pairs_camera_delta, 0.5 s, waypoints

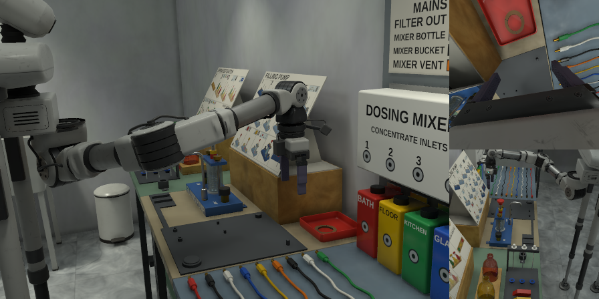R 173 84 1091, 6 97 23, 21 21 -95, 107. Base. Camera 485, -5 -97 -23

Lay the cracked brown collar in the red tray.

position x=-104 y=-20 z=-37 rotation rx=-0.3 ry=-0.1 rz=+0.6 grip=+3
